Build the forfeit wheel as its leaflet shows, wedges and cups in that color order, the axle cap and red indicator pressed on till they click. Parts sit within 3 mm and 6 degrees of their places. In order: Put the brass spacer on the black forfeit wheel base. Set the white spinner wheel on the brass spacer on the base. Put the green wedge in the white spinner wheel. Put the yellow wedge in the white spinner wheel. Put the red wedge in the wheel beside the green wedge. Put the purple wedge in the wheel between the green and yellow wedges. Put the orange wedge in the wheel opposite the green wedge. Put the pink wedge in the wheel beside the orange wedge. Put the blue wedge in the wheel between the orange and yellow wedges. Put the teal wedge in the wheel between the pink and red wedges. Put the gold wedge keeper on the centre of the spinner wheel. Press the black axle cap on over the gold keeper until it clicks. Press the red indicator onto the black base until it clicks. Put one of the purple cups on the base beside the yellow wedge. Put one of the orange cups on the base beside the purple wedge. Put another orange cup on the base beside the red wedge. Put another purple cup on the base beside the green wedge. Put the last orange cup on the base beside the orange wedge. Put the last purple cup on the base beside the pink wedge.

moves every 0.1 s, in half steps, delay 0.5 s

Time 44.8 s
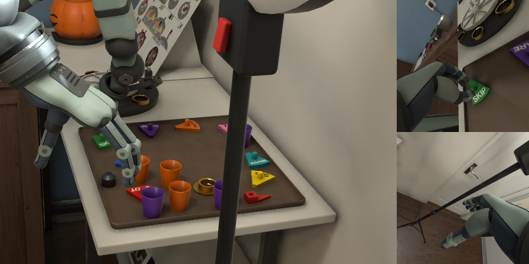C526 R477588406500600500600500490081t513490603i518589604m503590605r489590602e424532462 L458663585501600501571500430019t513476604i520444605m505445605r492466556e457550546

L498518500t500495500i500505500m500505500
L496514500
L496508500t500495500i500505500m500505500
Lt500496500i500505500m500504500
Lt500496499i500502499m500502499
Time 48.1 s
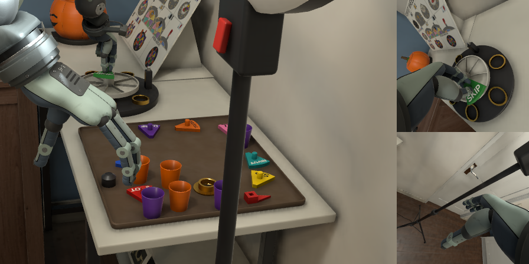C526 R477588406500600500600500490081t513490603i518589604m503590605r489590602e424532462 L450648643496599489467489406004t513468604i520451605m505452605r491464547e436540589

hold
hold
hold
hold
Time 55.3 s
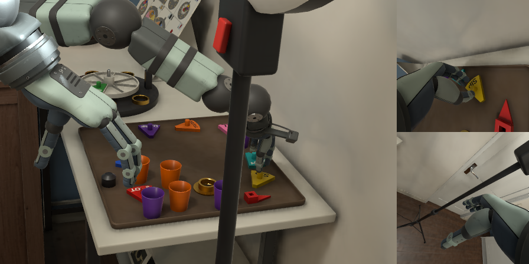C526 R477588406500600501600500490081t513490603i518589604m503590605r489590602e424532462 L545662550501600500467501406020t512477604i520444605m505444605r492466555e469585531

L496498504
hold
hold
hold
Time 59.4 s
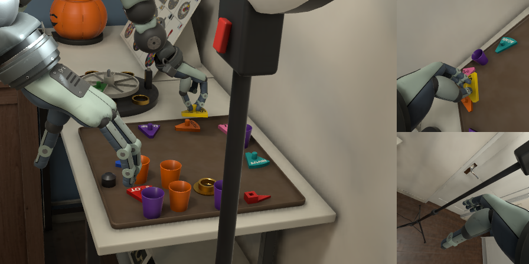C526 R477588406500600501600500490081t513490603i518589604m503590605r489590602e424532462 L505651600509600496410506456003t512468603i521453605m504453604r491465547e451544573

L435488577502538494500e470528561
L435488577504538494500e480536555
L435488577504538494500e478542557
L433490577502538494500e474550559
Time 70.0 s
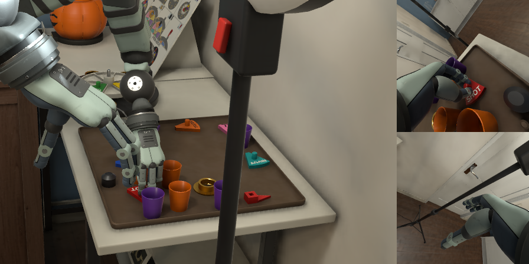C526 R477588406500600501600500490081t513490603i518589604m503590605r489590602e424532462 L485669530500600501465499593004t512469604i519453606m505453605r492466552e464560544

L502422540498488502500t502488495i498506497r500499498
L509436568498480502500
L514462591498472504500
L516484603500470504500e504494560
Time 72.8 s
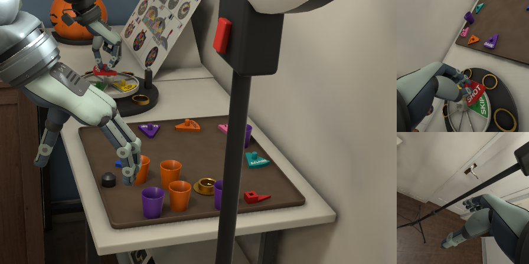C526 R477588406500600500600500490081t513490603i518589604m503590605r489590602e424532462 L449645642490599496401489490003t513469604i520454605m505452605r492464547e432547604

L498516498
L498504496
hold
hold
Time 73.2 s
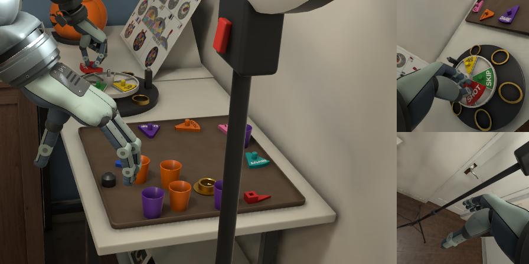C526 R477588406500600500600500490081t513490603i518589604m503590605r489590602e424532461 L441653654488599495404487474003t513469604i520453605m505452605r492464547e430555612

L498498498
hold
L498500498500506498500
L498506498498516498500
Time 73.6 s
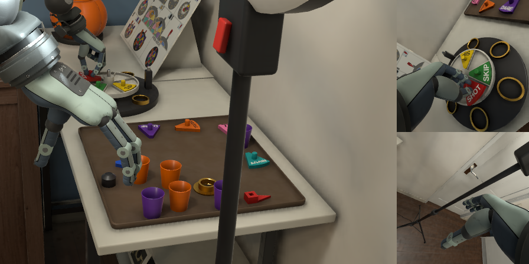C526 R477588406500600500600500490081t513490603i518589604m503590605r489590602e424532461 L441657654488599496404488474003t513469604i520453605m505452605r492464547e430556613

L498510498498518498500
L500510498
L502508498500502498500
L504506500500500496500
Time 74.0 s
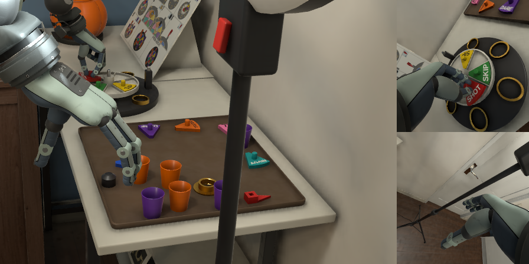C526 R477588406500600500600500490081t513490603i518589604m503590605r489590602e424532461 L441657654489599496404488476003t513469604i520453605m505452605r492464547e430557614

L504504500502500492500
L500502498504500488500
L494504498505500484500
L492506498505500482500e491522518
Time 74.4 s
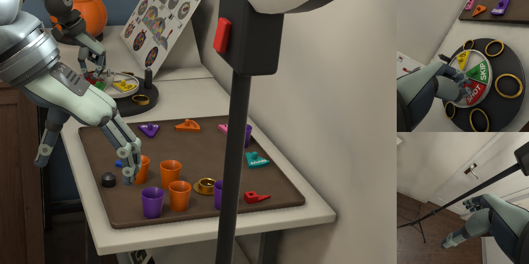C526 R477588407500600500600500490081t513490603i518589604m503590605r489590602e424532461 L441659654489599496402489484003t513469604i520453605m505452605r492464547e429559616

L492504496505496484500e497522514
L494500494502492492500e504508502
L498498494500492498500
hold
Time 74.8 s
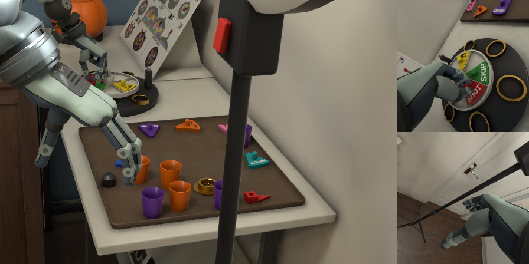C526 R477588406500600500600500490081t513490603i518589604m503590605r489590602e424532461 L442660654496600498401495484003t513469604i520453605m505452605r492464547e426561618

hold
hold
Lt500487495m500507497
hold
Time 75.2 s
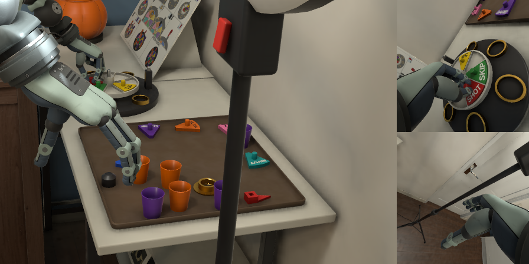C526 R477588406500600500600500490081t513490603i518589604m503590605r489590602e424532461 L441661653504600500402504479003t513469604i520454605m505452605r492464547e426563620

L498498496
hold
hold
hold
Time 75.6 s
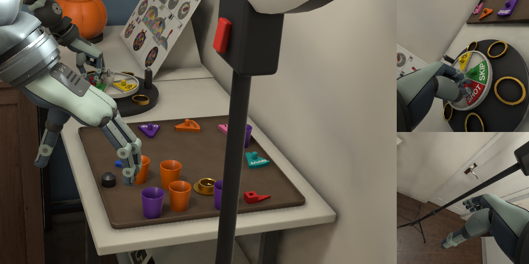C526 R477588406500600500600500490081t513490603i518589604m503590605r489590602e424532461 L442661653504600500402504479003t513469604i520454605m505452605r492464547e426563619

Lt500493498i499504499m500504499
Lt501500500i500501500m500501500
Lt500501500i500499500m500499500
hold
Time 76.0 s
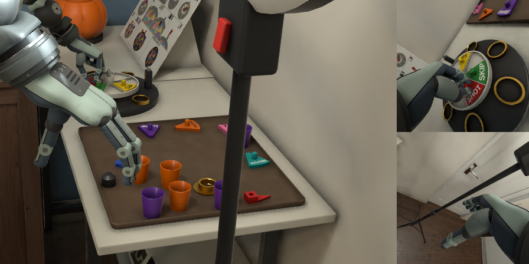C526 R477588406500600500600500490081t513490603i518589604m503590605r489590602e424532461 L442661653504600500402504479003t512469604i520454605m505452605r492464547e426563619

Lt500501500i500499500m500498500
Li500499500
Lt500504500i500496500m500496500
Li499496499
Lt500504500
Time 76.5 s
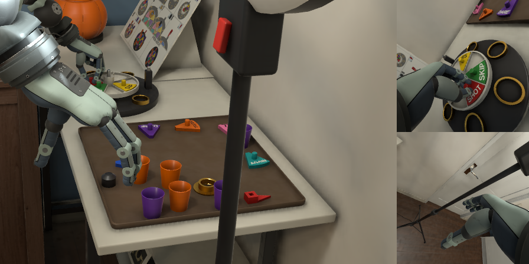C526 R477588406500600500600500490081t513490603i518589604m503590605r489590602e424532461 L442661653504600500402504479007t513471604i520452606m505451605r492464547e426563619

Li500499500
L498492498
L498478498
L504460490500506500500i500499500r500501502
L515444479502514500500t500499500i500498500r500502505
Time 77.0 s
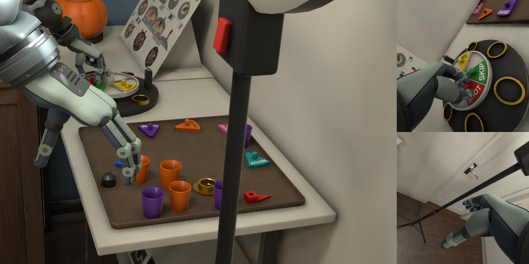C526 R477588406500600500600500490081t513490603i518589604m503590605r489590602e424532461 L442661653504600500402504479014t512474604i519448605m505447605r492464547e426563619

L532448461502530500500t500501500i500496500m500498500r500502505
L551472438502546502500i500497500r500502506
L563494424500558502500t500502500m500498500r500501504
L567504419500562502500r500500503e523488477
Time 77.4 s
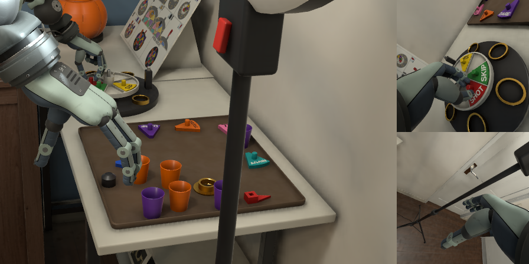C526 R477588407500600500600500490081t513490603i518589604m503590605r489590602e424532461 L442657652504600500402504481015t512475604i520448605m505447605r492464547e427560617

L565504421500562502500e521488477
L565502419502560500500
L565502419502560500500
L567502419500560502500
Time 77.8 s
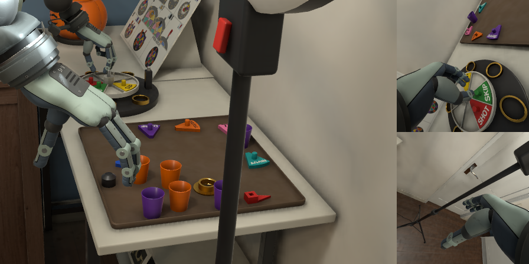C526 R477588406500600500600500490081t513490603i518589604m503590605r489590602e424532461 L454651639503600500401503517019t512476604i520444605m505445605r492467554e433555611

L567504421500562502500
L565504421500562502500
L557516428500554502500
L542536444500540500500
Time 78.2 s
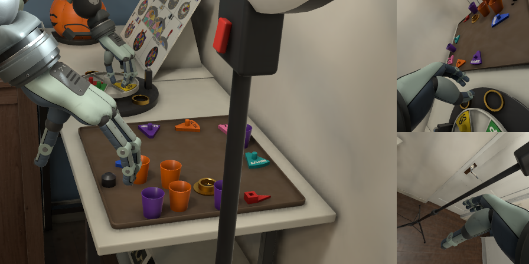C526 R477588406500600500600500490081t513490603i518589604m503590605r489590602e424532462 L468652622502600501419501558020t512477604i520444605m505445605r492466555e440554604

L525546465498526500500
L511540484
L502526498
L498510500
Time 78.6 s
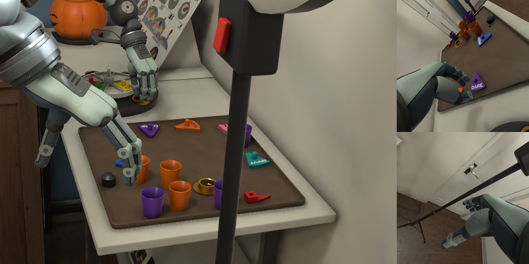C526 R477588406500600500600500490081t513490603i518589604m503590605r489590602e424532462 L480654607500600501446499584020t512477604i520444605m505445605r492466555e451557597

hold
hold
hold
L498504500
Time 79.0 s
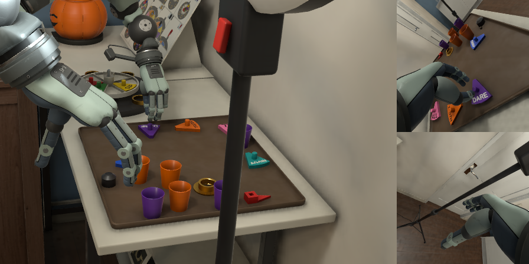C526 R477588406500600500600500490081t513490603i518589604m503590605r489590602e424532462 L484663603500600500457500590020t512477604i520444605m505445605r492466555e455564597

L498512500502500498500
L496516500
L498516498t500499501i500502500m500502500
L498516498t500496501i500505500m500505500
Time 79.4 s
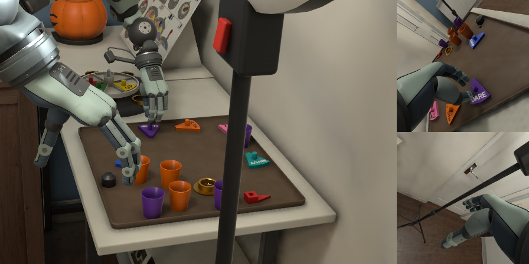C526 R477588406500600500600500490081t513490603i518589604m503590605r489590602e424532462 L484663603500600500456500590020t512477604i520444605m505445605r492466555e455564597

L498514498
L498508498t500494500i500505500m500505500
hold
Lt501494498i500503499m500503499
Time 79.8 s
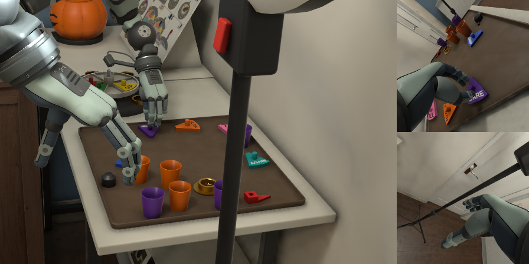C526 R477588406500600500600500490081t513490603i518589604m503590605r489590602e424532462 L484666603500600501456500590020t512477604i520445605m505445605r492466555e456566598

Lt500498500i500502500m500501500
Lt500497499m500502499
Lt501492498i499504499m500504499r500500499
Lt501485495i499507497m500507497r500500497
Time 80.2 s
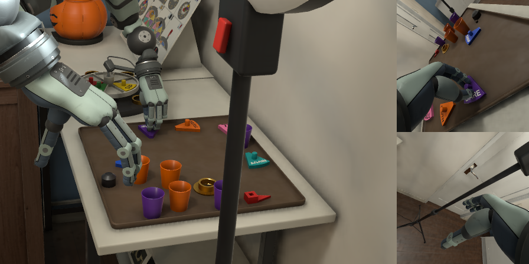C526 R477588406500600500600500490081t513490603i518589604m503590605r489590602e424532462 L484668603500600501456500590009t512472605i520450605m505450605r492466555e457568598

Lt502485494i498508497
Lt501485494m499507497
Lt501486495r500500498
L498496498i499508497r500500498
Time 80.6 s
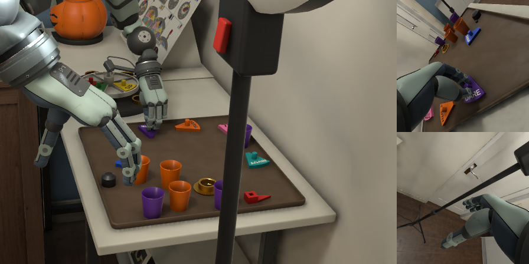C526 R477588406500600500600500490081t513490603i518589604m503590605r489590602e424532462 L484668603500600501456500590006t513470604i520451606m505452605r492466555e457568598

L498484500r500500498
L496470500500498500500
L494448504500484500500t501488495m500505497r500500498
L488436512500468500500t501489496m500504498
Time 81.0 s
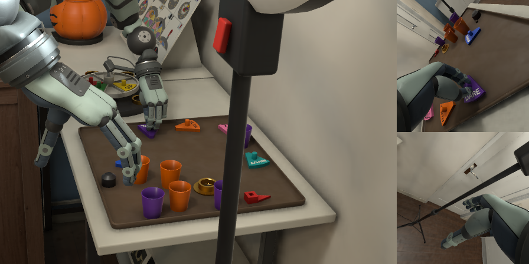C526 R477588406500600500600500490081t513490603i518589604m503590605r489590602e424532462 L484668603500600501456500590004t512468604i519451605m505452605r492466552e457568598

L483450521498448500500t501490496r500499498
L479472529496434500500
L477486531496428500500r500499499
L479488531498426500500t501489496r500499499
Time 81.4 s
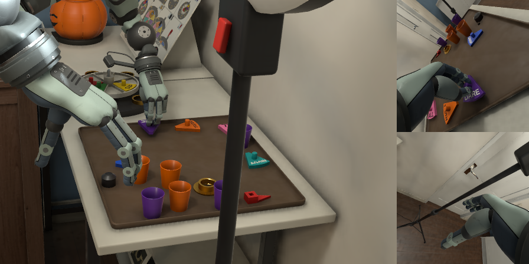C526 R477588406500600500600500490081t513490603i518589604m503590605r489590602e424532462 L484662604500600501452500588003t512468604i521452605m504454605r492466550e455563597

L479488531498426500500t501488496
L477488531498426502500t502487495i498508497r500499499
L477490531496426502500
L477488531496428502500
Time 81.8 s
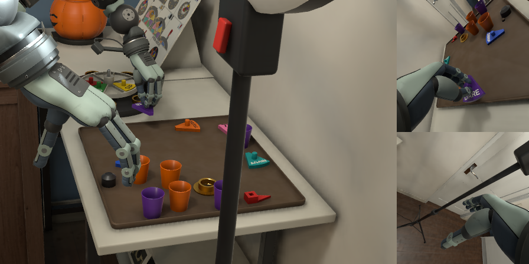C526 R477588406500600500600500490081t513490603i518589604m503590605r489590602e424532462 L480655609501600498419502559003t512468604i521452605m504454604r492465548e447554597

L477490531498428502500e509484464
L477488531498426502500e518486453
L477488531496426504500
L477488531496426504500
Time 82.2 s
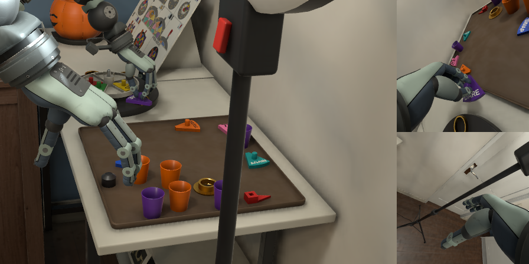C526 R477588406500600500600500490081t513490603i518589604m503590605r489590602e424532462 L475653616501600496400502507003t512468604i521452605m504454604r492464547e444549595

L477488531496426504500
L477488531496426504500
L477490531496426504500
L479490531496426506500
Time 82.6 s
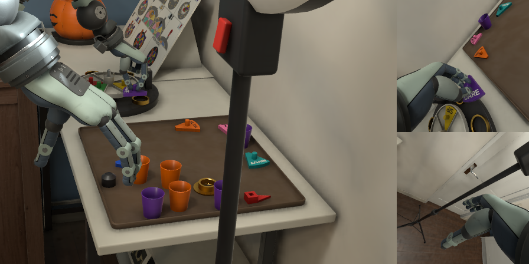C526 R477588406500600500600500490081t513490603i518589604m503590605r489590602e424532462 L471651623502600494411499455002t512468604i521452605m504454604r492464547e446545586

L479488533496426506500
L477488533496426506500t501488496i497509497
L477490531496426506500
L477490533496426506500
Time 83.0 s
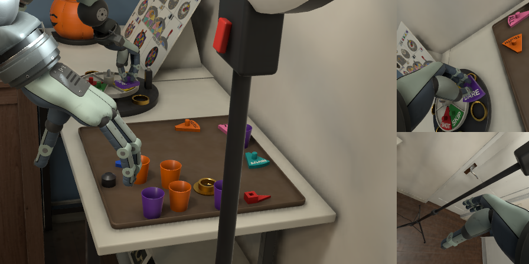C526 R477588406500600500600500490081t513490603i518589604m503590605r489590602e424532462 L466649630503600492447495415002t512468604i521452605m504454604r492464547e453546573

L477492533494426506500e516518511
L477498531494428506500t501489496i499508496m501504498
L481524527496440506500
L485550519498456506500t501491497i499508497m501503499
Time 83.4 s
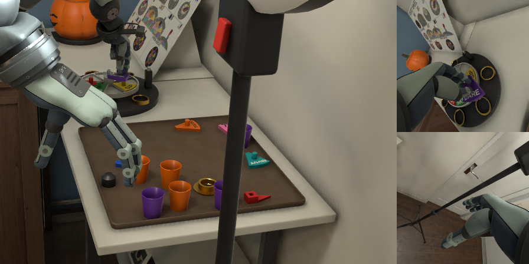C526 R477588406500600500600500490081t513490603i518589604m503590605r489590602e424532462 L462647637503599490498490400003t512468604i520451605m504454604r492464547e457549566

L492552510498476504500t501490496i498509497
L496538502t501488496m500504498
L498518498t501491497i498508497m500503498
hold
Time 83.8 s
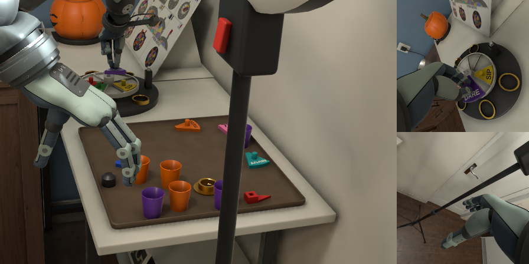C526 R477588406500600500600500490081t513490603i518589604m503590605r489590602e424532462 L458648644505599488547487413003t512468604i520451605m505453605r492464547e460554571

Lt501492497
Lm500503499
L498498500500498498500t501491497
L496500500494492496500t502490497
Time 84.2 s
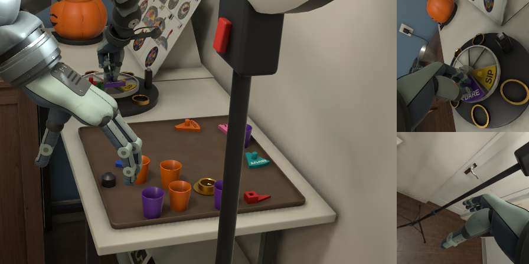C526 R477588406500600500600500490081t513490603i518589604m503590605r489590602e424532462 L457657645504599488556487418003t512468604i520452605m505453605r492464547e463559576

L494502502488486494500t502489496i498508497m500504498
L494504504486482491500
L494504504486484491500
L494506502490490494500
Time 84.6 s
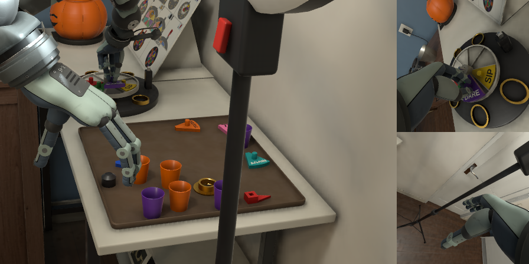C526 R477588406500600500600500490081t513490603i518589604m503590605r489590602e424532462 L457656645505599488557487418004t512469604i520452605m505453605r492464547e463559576

L498508502
L498506502502500500500
L496502504506500502500
L496502500510500504500
